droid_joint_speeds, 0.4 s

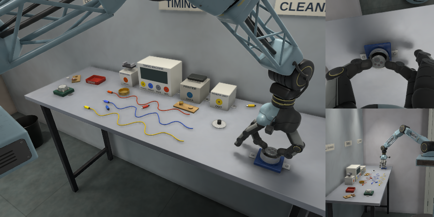R joints 45 62 18 73 -21 48 -111, 735 -467 49, 0 0 -100, 1 100 0, 31, tips 0 -31 158, 30 100 174, 0 23 160, -30 100 173. Torso joints 612. Camera 83 -614 578, 62 59 -52, 67 -74 -5

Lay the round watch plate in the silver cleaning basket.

[0.00, 0.01, 0.00, 0.00, 0.00, 0.00, 0.00, 0.81, 0.000, -0.010, 0.003, 0.000, 0.000, 0.000, 0.000, 0.013, 0.006, 0.000, 0.000, 0.000, 0.000]
